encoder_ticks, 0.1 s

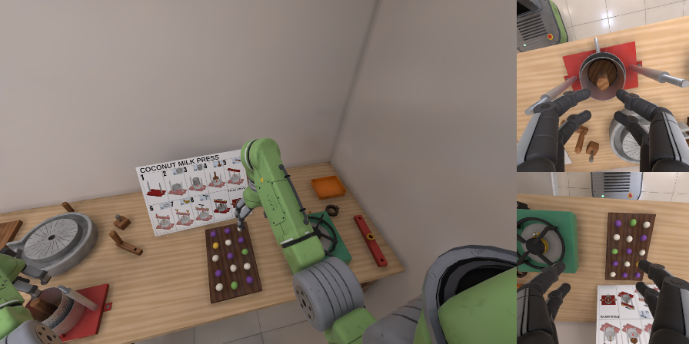R joints -7 -14 90 39 117 153 33, 505 -144 259, 1 1 -100, 0 100 1, 106, tips 18 -62 147, 18 59 147, -18 59 147, -18 -60 147. L joints 36 21 40 48 125 140 -17, 507 512 194, 0 1 -100, 28 96 1, 36, tips 19 26 147, 18 -26 146, -18 -25 146, -18 25 146. Torso joints 817. Base. Camera 113 -22 848, 69 -21 -69, -29 -96 0
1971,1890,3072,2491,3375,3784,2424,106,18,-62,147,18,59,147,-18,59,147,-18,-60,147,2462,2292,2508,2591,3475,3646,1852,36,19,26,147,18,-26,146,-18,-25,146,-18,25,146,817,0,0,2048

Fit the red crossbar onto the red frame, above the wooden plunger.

2068,1857,3081,2519,3355,3800,2327,103,18,-61,147,18,60,147,-18,59,147,-18,-60,147,2461,2290,2523,2585,3462,3662,1840,36,19,26,147,18,-27,146,-18,-26,146,-18,25,146,810,0,0,2048
